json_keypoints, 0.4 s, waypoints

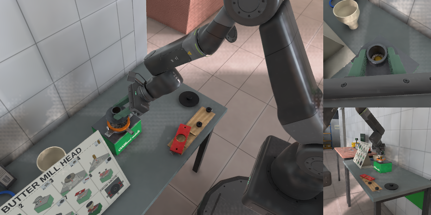R 665 90 177, 61 49 -62, 63 -78 0, 37. Base. Camera 284 481 868, 29 -55 -78, -87 -50 3
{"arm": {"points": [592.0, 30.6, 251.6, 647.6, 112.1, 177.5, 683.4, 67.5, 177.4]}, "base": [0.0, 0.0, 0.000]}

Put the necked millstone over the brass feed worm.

{"arm": {"points": [591.8, 29.8, 218.2, 650.5, 107.6, 144.4, 680.2, 70.7, 144.2]}, "base": [0.2, 0.2, 0.000]}
